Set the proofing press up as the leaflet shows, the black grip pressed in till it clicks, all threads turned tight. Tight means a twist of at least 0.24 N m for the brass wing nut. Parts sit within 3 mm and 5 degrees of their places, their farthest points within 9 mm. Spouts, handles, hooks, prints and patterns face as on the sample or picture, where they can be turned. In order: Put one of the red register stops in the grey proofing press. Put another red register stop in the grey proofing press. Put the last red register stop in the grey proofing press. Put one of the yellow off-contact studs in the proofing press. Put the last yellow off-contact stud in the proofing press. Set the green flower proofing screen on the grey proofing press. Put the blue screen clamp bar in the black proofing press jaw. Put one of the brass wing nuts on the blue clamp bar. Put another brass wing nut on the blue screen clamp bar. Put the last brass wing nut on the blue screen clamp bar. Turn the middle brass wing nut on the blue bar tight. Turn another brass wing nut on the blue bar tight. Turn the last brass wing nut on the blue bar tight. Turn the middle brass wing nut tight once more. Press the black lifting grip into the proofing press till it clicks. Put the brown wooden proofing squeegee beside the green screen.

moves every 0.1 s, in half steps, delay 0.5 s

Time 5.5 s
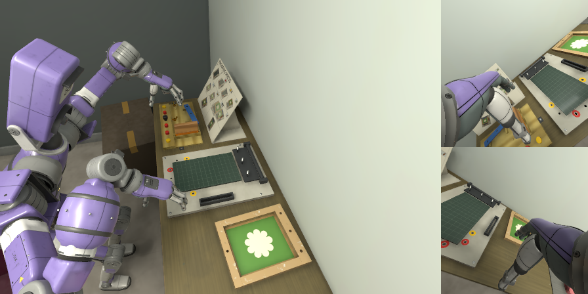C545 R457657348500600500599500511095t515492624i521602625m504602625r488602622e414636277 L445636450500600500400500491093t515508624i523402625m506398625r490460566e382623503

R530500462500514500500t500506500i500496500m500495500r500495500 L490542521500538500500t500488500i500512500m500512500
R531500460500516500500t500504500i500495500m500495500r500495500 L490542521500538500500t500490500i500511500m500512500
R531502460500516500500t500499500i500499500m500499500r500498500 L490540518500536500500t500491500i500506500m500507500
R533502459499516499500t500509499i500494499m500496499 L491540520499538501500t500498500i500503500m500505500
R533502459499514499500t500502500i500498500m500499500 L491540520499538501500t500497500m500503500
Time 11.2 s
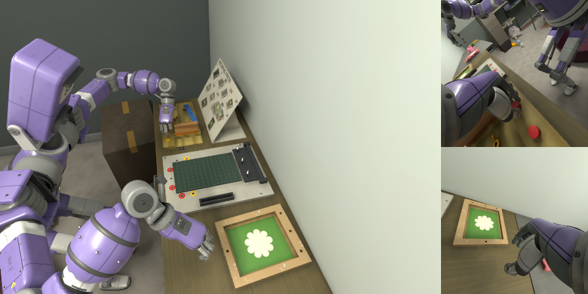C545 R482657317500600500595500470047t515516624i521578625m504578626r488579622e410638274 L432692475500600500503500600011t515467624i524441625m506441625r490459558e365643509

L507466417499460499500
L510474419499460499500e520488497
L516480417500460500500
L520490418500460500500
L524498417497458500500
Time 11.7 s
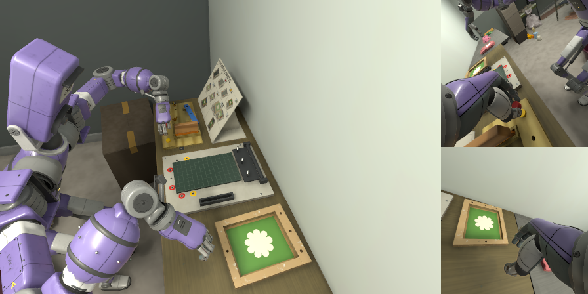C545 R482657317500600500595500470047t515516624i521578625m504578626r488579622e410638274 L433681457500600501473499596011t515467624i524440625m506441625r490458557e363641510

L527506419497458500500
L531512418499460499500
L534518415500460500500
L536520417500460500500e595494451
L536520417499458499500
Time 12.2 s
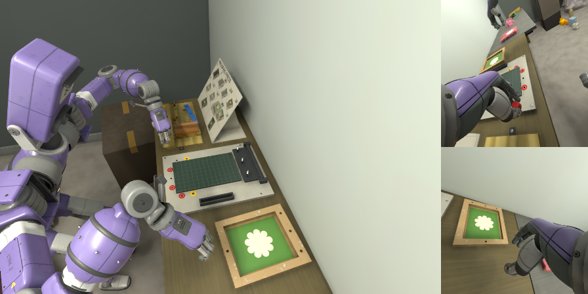C545 R482657317500600500595500470047t515516624i521578625m504578626r488579622e410638274 L438677436500600501441499581011t515467624i524440625m506441625r490457556e373639508

L537518418499458499500
L536520419500460500500
L536520419500460500500
L536520419500460497500e579504404
L534520418500460497500e572502394
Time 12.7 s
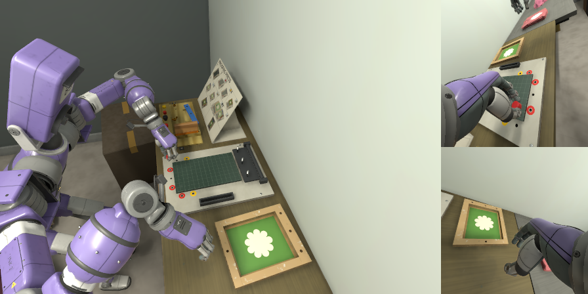C545 R482657317500600499595500470047t515516624i521578625m504578626r488579622e410638274 L447681414500600501416499554011t515467624i524440625m506441625r490457556e397638497

L533520425500462500500e558504403
L527522434500466500500
L520524455500476500500
L510524473499488499500
L506518492
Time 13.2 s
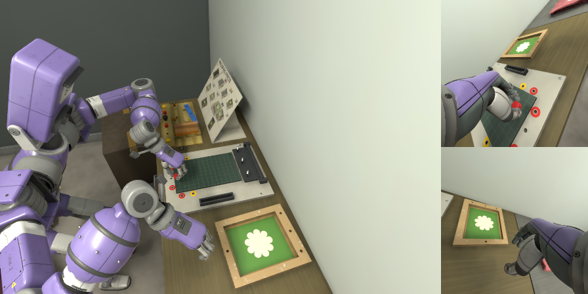C545 R482657317500600499595500470047t515516624i521578625m504578626r488579622e410638274 L457687393500600501402500521011t515467624i524440625m506441625r490457556e419640473

hold
L500500500
hold
hold
hold
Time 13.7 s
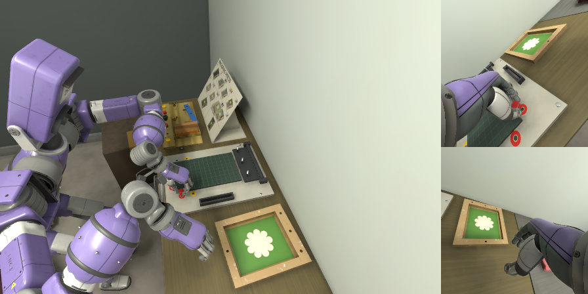C545 R482657317500600500595500470047t515516624i521578625m504578626r488579622e410638274 L462692383500600500400500503011t515467624i524440625m506441625r490457556e426643459

L500500503
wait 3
L499502499
L497504497
L499506499
L500506500
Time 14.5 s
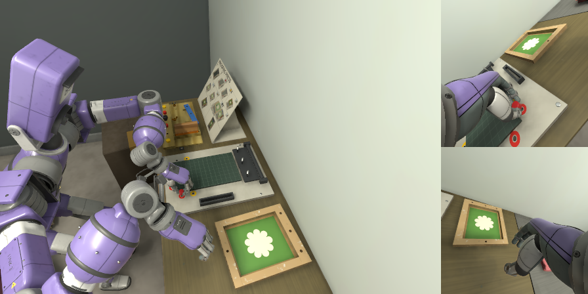C545 R482657317500600500595500470047t515516624i521578625m504578626r488579622e410638274 L462692383500600500400500503011t515467624i524440625m506441625r490457556e426643459

L500506500
L500506500
hold
hold
hold
L500508500
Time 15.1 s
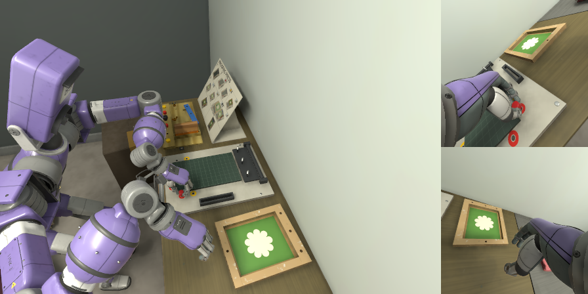C545 R482657317500600500595500470047t515516624i521578625m504578626r488579622e410638274 L461694383500600500400500503011t515467624i524440625m506441625r490457556e426644459

L500514500
L500512500
L500504500
hold
hold
Lt501490497i499506498m500505498
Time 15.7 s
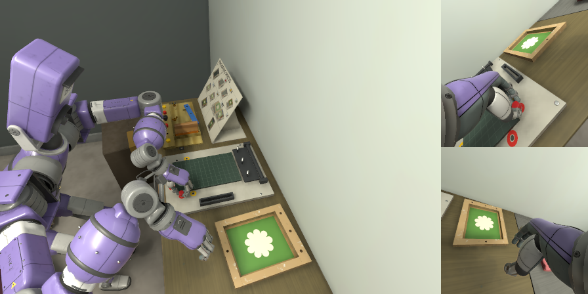C545 R482657317500600500595500470047t515516624i521578625m504578626r488579622e410638274 L461695382500600500400500503011t515467624i524440625m506441625r490457556e426645459

Lt500497499i500502499m500502499
Lt500501500i500499500m500499500
Lt500501500i500498500
Lt500501500i500498500m500498500
Lt500502500i500498500m500497500
Lt500506500i500495500m500493500r500501502
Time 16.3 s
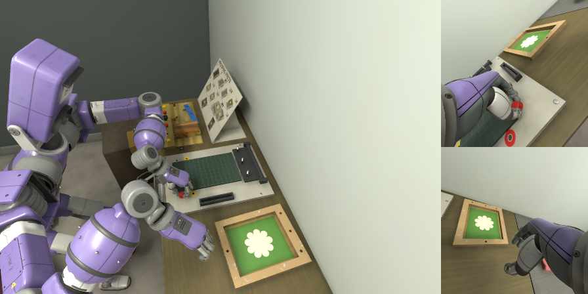C545 R482657317500600500595500470047t515516624i521578625m504578626r488579622e410638274 L461696382500600500400500503012t515467624i524440625m506441625r490457556e426645459

Lt500507500i500493500m500492500r500501505
Lt500505500r500502506
Lr500502506
Lr500501505
hold
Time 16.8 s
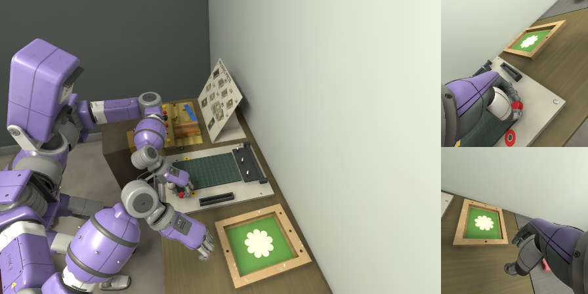C545 R482657317500600500595500470047t515516624i521578625m504578626r488579622e410638274 L461696382500600500400500503019t515471624i524437625m506436625r490458556e426645459

Lr500500502
hold
Lr500500501
L500498500
L499482504
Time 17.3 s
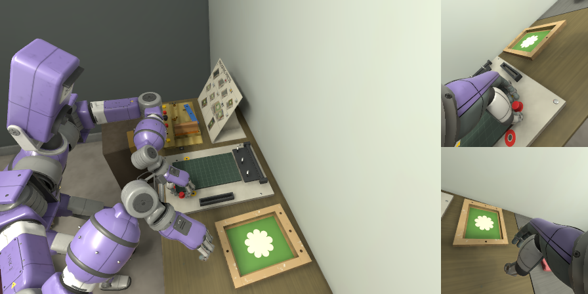C545 R482657317500600500595500470047t515516624i521578625m504578626r488579622e410638274 L461696382500600500400500503030t515476624i524431625m506430625r490460565e426645459

L494466514
L484464541500502500500e484474541
L473474569500506500500e467478575
L466482590500510500500e450486595
L462486597501510501500
L460488599501510501500
L460490602500510500500
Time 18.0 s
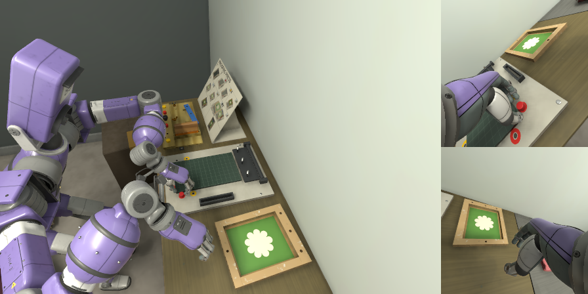C545 R482657317500600500595500470047t515516624i521578625m504578626r488579622e410638274 L460691386500600500400500504030t515476624i524431625m506430625r490460566e425642463

L460490602500510500500
L462490600501508501500e394492586
L463490599501508501500e384486576
L462490600500510503500
L462488600499510501500
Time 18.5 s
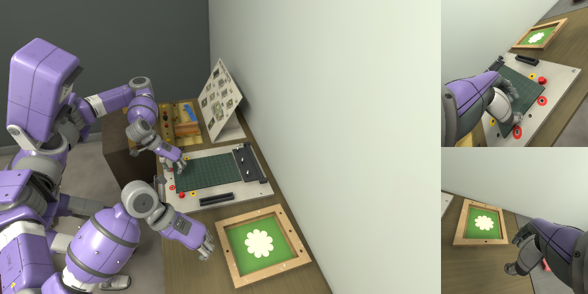C545 R482657317500600500595500470047t515516624i521578625m504578626r488579622e410638274 L448687414500600500401500514030t515476624i524431625m506430625r490460566e407641489

L460490602500508500500
L462490600500508500500
L463490602501510501500
L467494606501510501500
L471500607500510500500
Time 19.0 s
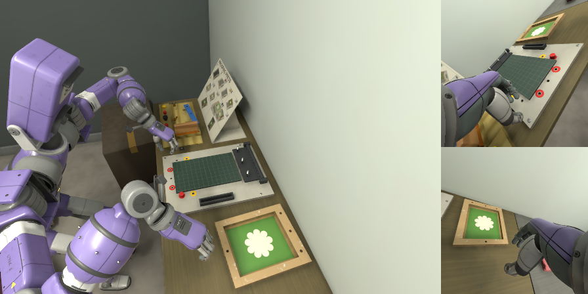C545 R482657317500600500595500470047t515516624i521578625m504578626r488579622e410638274 L438684440500600500402500522030t515476624i524431625m506430625r490460566e374639507

L483508607500510500500
L491516607500510500500e446506491
L500524599501510501500e472510494
L505530593501510501500
L507534566
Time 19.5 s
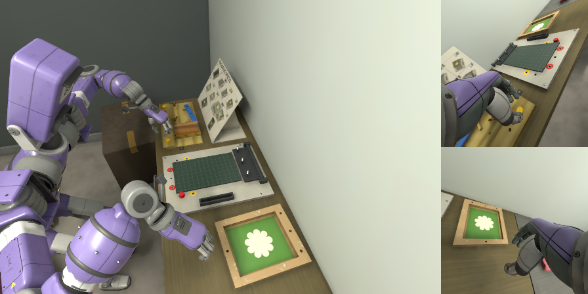C545 R482657317500600500595500470047t515516624i521578625m504578626r488579622e410638274 L429682464500600500404500529030t515476624i524431625m506430625r490460566e342639510

L504530535501504499500
L501520513
hold
L500500500
hold
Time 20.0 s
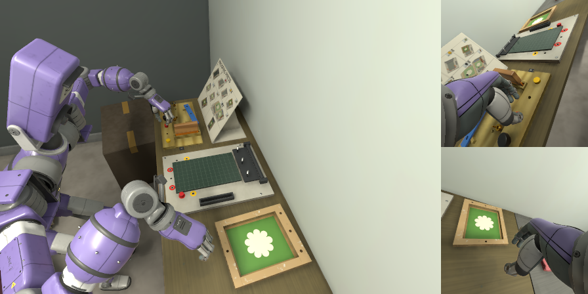C545 R482657317500600500595500470047t515516624i521578625m504578626r488579622e410638274 L429690489499600499407500537030t515476624i524431625m506430625r490460566e334641508

L500502500
L500510500
L500520500
L500524500
L500522500
L500514500
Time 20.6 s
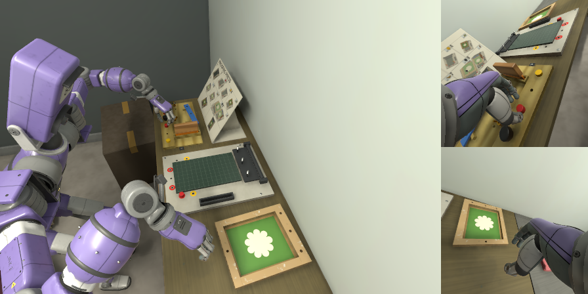C545 R482657317500600500595500470047t515516624i521578625m504578626r488579622e410638274 L429691490500600500407500537030t515476624i524431625m506430625r490460566e334641508

hold
hold
hold
Lt500495500i500504500m500505500
hold
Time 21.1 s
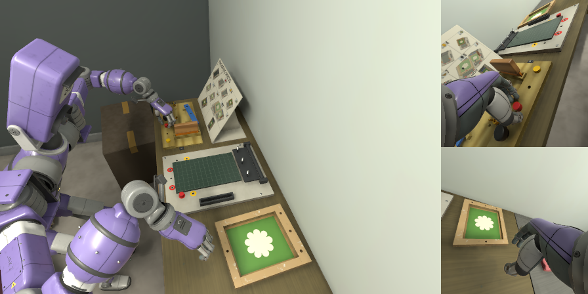C545 R482657317500600500595500470047t515516624i521578625m504578626r488579622e410638274 L429696490500600500407500538030t515476624i524431625m506430625r490460566e334640508

Li500504500m500505500
Lt500496500i500504500m500505500
Lt500496500i500504500m500505500
Li500504500m500505500
Lt500496500i499504500m500505500
Lt500501500i499504500m500501500
Lt500499500i500501500m500501499
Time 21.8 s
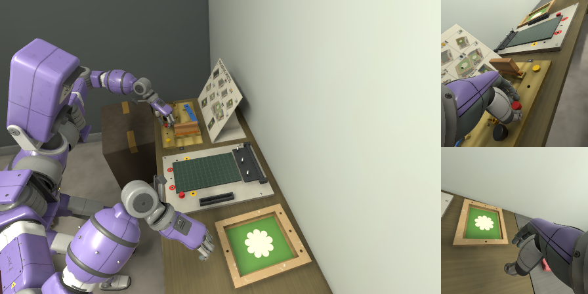C545 R482657317500600500595500470047t515516624i521578625m504578626r488579622e410638274 L429696490500600500407500537021t515471624i524435625m506435625r490460566e334640508

Lt500493498i500502499m500503498r500500499
Lt501487497i499503499m500505498r500500497
Lt501488497
Li499505499m500506498r500500497
Li499506498r500500497
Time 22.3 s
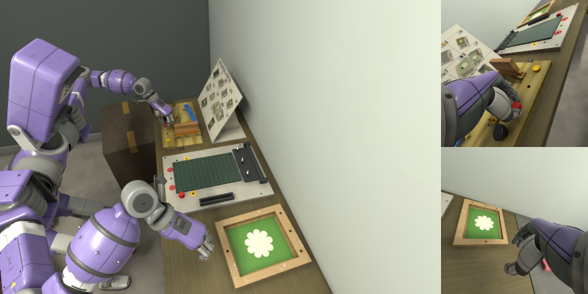C545 R482657317500600500595500470047t515516624i521578625m504578626r488579622e410638274 L429696490500600500407500537014t515469625i524440626m506440626r490460566e334640508

hold
Lr500500497
Lr500500497
L500490497t501489496
L500470494r500499497
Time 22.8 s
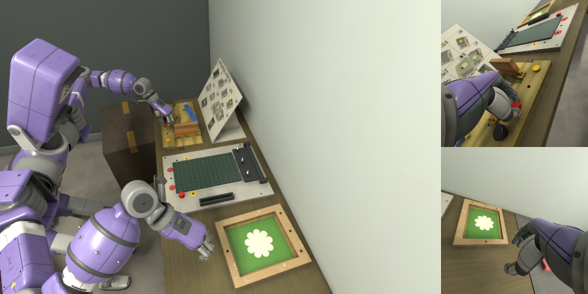C545 R482657317500600500595500470047t515516624i521578625m504578626r488579622e410638274 L429696490500600500407500537012t515467624i524439626m506441625r490460563e334640508

L496462476500506500500t501488496m500506497
L490470445500518500500i499506498
L489482418500530500500r500499499
L490490402500536500500r500498499
L496494394499538501500t501487496m499507497
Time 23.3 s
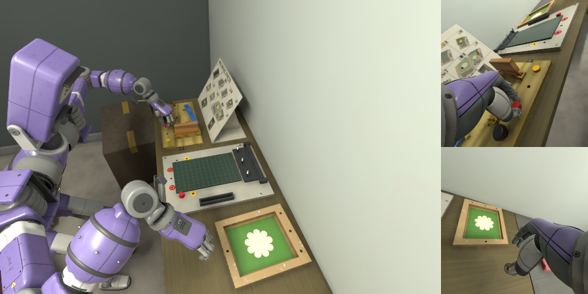C545 R482657317500600500595500470047t515516624i521578625m504578626r488579622e410638274 L429695490500600500407500537012t515467624i524440625m506441625r490460558e334640508

L507496391499540501500i499507498
L517498395500538500500
L526500393500538500500
L530500394500538500500e610502497
L533500394499538501500e617494488
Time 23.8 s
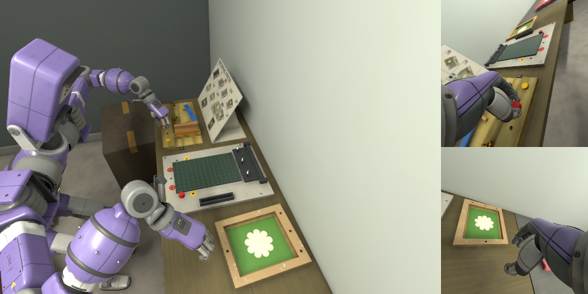C545 R482657317500600500595500470047t515516624i521578625m504578626r488579622e410638274 L427689472500600500418500557011t515467624i524440625m506441625r490457556e340640509

L533498397499538499500e613494478
L534500395499538499500e615500468
L534500395499538499500e616502455
L534500395500538500500e616502444
L533500394500538500500e612502434
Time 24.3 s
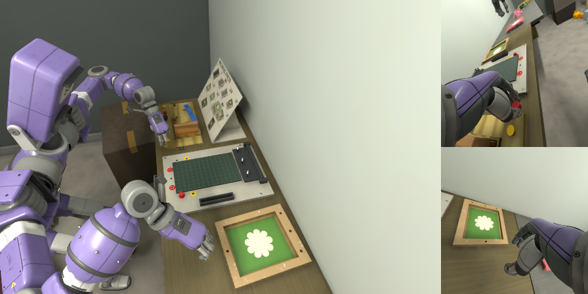C545 R482657317500600500595500470047t515516624i521578625m504578626r488579622e410638274 L433689444500600501442499582011t515467624i524440625m506441625r490457556e366640509

L533500394499536499500e602502430
L531500401499536499500e591504424
L529502410500534500500e579508421
L524508428500526500500e560510432
L513520456499514499500e533514459
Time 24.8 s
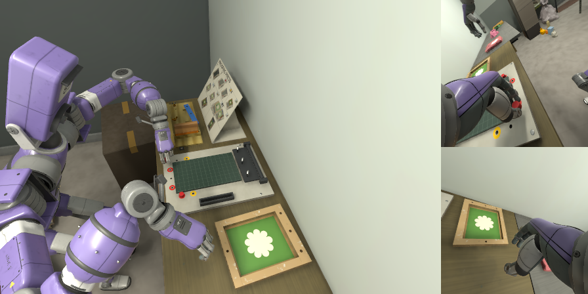C545 R482657317500600499595500470047t515516624i521578625m504578626r488579622e410638274 L442689416499600501473499596011t515467624i524440625m506441625r490457556e397640497

L506518480499506499500e514510480
L503510494
Lm500506498
hold
hold
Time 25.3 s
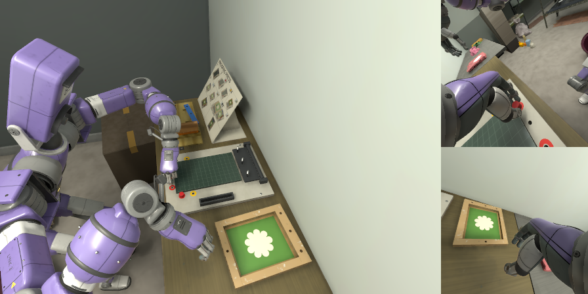C545 R482657317500600500595500470047t515516624i521578625m504578626r488579622e410638274 L450691393500600501502499600011t515467624i524440625m506441625r490457556e415642480

L501502501
L501506501
L501508501
L500508500
L500506500
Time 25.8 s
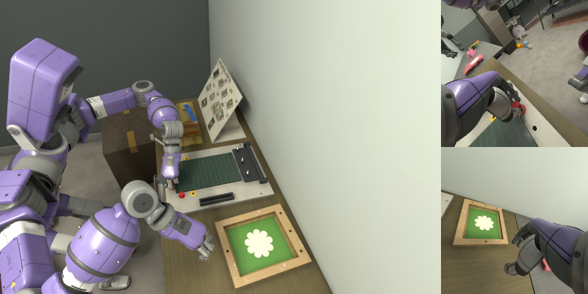C545 R482657317500600500595500470047t515516624i521578625m504578626r488579622e410638274 L450692392500600500503500600011t515467624i524440625m506441625r490457556e415643479

L500506500
hold
hold
hold
L500508500
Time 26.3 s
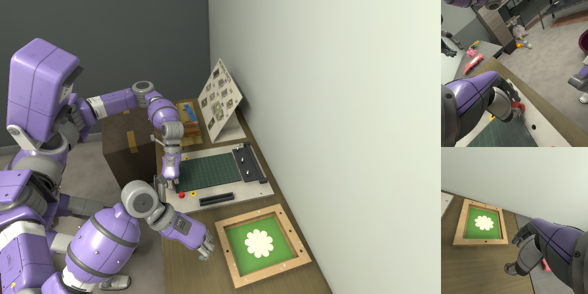C545 R482657317500600500595500470047t515516624i521578625m504578626r488579622e410638274 L450693392500600500503500600011t515467624i524440625m506441625r490457556e415644479

L500516500
L500514500
hold
hold
Lt500490497i499506498m500504498
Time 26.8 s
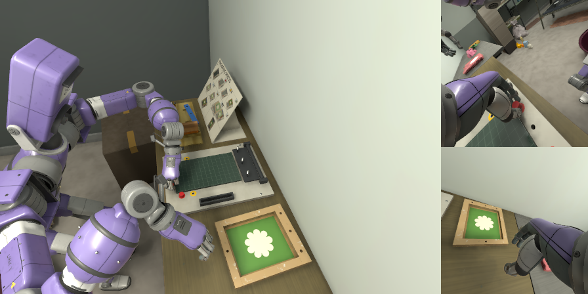C545 R482657317500600500595500470047t515516624i521578625m504578626r488579622e410638274 L450694392500600500503500600011t515467624i524440625m506441625r490457556e415644479

Lt500497499i500502499m500501499
Lt500501500i500499500m500499500
Lt500501500i500498500m500499500
Lt500502500i500498500m500498500
Lt500502500i500498500m500498500
Lt500506500i500494500m500492500r500501502
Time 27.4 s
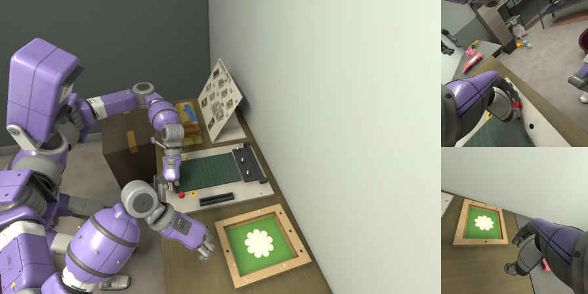C545 R482657317500600500595500470047t515516624i521578625m504578626r488579622e410638274 L450696392500600500503500600011t515467624i524440625m506441625r490457556e415645479

Lt500506500i499493500m500491500r500501505
Lt500506500m500493500r500503506
Lr500502507
Lt499504500r500501505
Lr500500504
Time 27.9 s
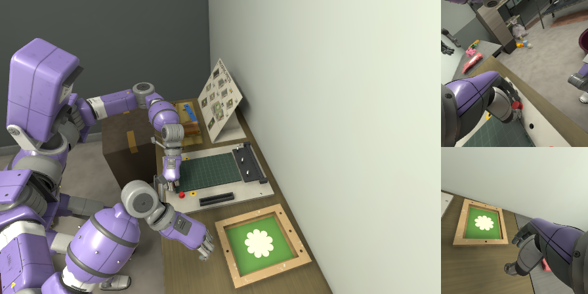C545 R482657317500600500595500470047t515516624i521578625m504578626r488579622e410638274 L451696392500600500503500600017t515470624i525437625m506438625r490457556e415645479

hold
Lt499503501
Lt498503501
L501498501
L500482506
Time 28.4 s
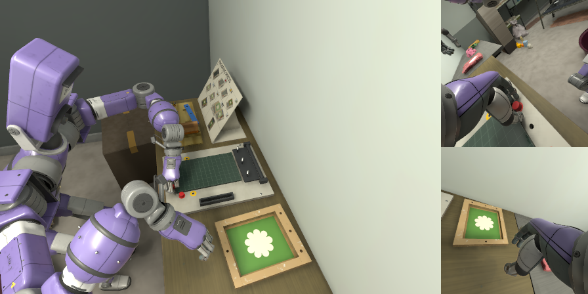C545 R482657317500600500595500470047t515516624i521578625m504578626r488579622e410638274 L450696392500600500503500600030t516476624i524431625m506430625r490460564e415645479

L496466516500498500500
L486464542500488500500t498501500
L476472575500476500500t500498500e442478566
L469480596500470500500t501497500e418480585
L464484606499468501500e404486585
L464488603499468501500e398494573
L464486606501468501500
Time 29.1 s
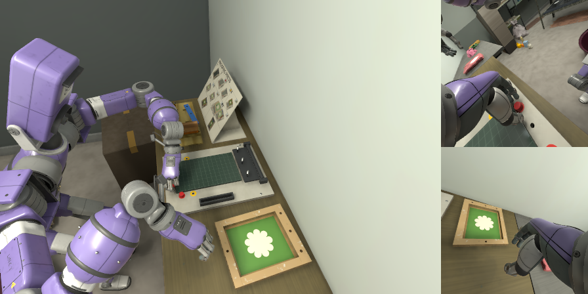C545 R482657317500600500595500470047t515516624i521578625m504578626r488579622e410638274 L449691396500600500499500600033t514479625i524431625m506430625r490460566e413643483

L464486606501468501500
L464488606501468501500
L466488607500468500500
L466488605500470500500
L467488606501468501500
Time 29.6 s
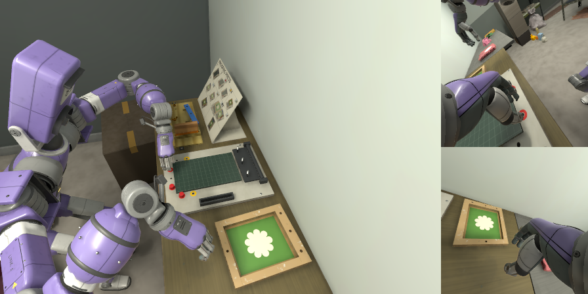C545 R482657317500600500595500470047t515516624i521578625m504578626r488579622e410638274 L441687420500600499474501597030t515476625i524431625m506430625r490460566e387639502

L469490605501468501500
L473494606501468501500
L477498610501468501500
L483502613500468500500e428506493
L487506612500468500500e443512491
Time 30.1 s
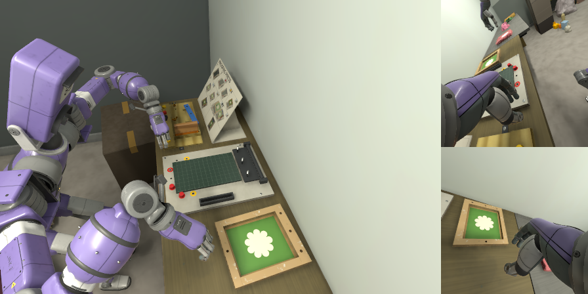C545 R482657317500600500595500470047t515516624i521578625m504578626r488579622e410638274 L430683451500600500445500583030t515476625i524431625m506430625r490460566e356640510

L493510609500468500500
L495514612501466501500
L495516612501466501500
L495516612501468501500
L497516607500470500500
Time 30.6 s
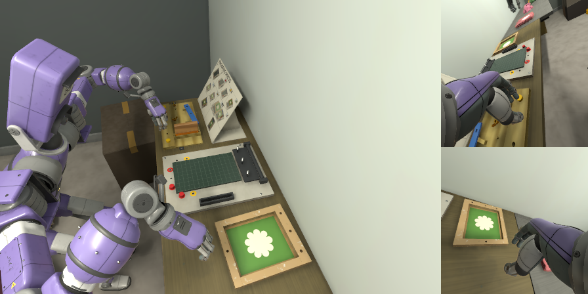C545 R482657317500600500595500470047t515516624i521578625m504578626r488579622e410638274 L425683479500600500423501564030t515476625i524431625m506430625r490460566e335641508

L497518596501472499500
L498524572503478500500
L498524541503488500500
L501516518
L500506506
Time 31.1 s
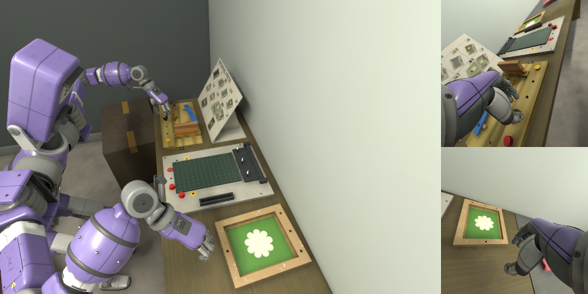C545 R482657317500600500595500470047t515516624i521578625m504578626r488579622e410638274 L423686505500600499409500542030t515476625i524431625m506430625r490460566e330640507

L500502500500500500500
hold
hold
L500510497e497508500
L499520496
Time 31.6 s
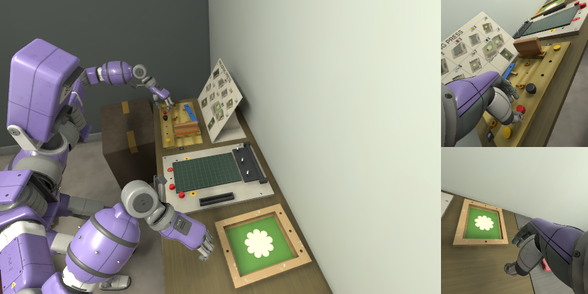C545 R482657317500600500595500470047t515516624i521578625m504578626r488579622e410638274 L423691519500600500404500529030t515476625i524431625m506430625r490460566e330640507

L499524499
L500524500
L500514500
hold
hold
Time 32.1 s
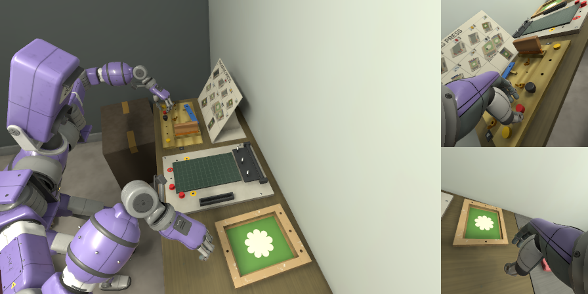C545 R482657317500600500595500470047t515516624i521578625m504578626r488579622e410638274 L422693518500600500404500529030t515476625i524431625m506430625r490460566e330641507

hold
Lt500494500i500505500m500505500
hold
Lt500494500i500505500m500505500
Lt500494500i500505500m500505500
Lt500495500i500505500m500505500
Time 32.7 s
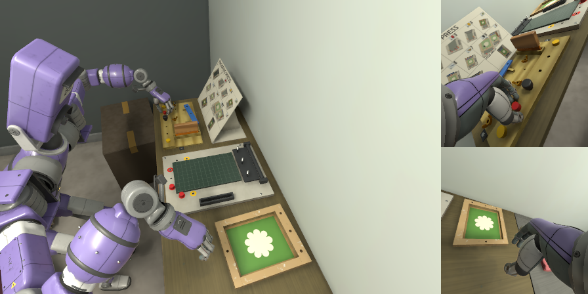C545 R482657317500600500595500470047t515516624i521578625m504578626r488579622e410638274 L422696518500600500404500529030t515476625i524431625m506430625r490460566e330641507

Lt500494500i500505500m500505500
Lt500499500i500505500m500501500
Lt500495498i500502499m500502499
L500502500t501489496i499503498m500505497r500500498
Lt502483495i499505498m500507497r500500497
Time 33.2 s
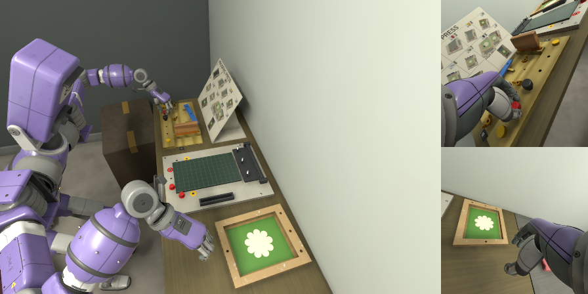C545 R482657317500600500595500470047t515516624i521578625m504578626r488579622e410638274 L422696518500600500404500529014t515468625i524439626m506438626r490460566e330641507

Lt502484495i499507498m500507497
Lt501485495r500500497
Lr500500497
hold
Lr500500497
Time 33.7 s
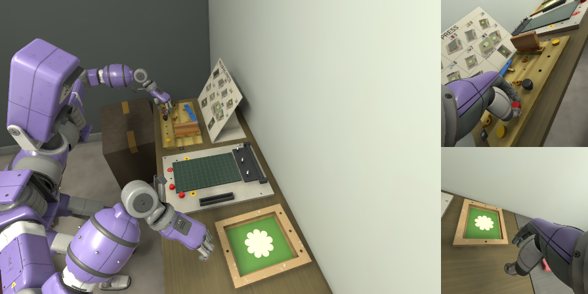C545 R482657317500600500595500470047t515516624i521578625m504578626r488579622e410638274 L422696518500600500404500529012t515466624i524440625m506439625r490460564e330641507

L500488500
L500468500
L501452487500502500500r500499498
L502446465500510500500
L503454438500520500500
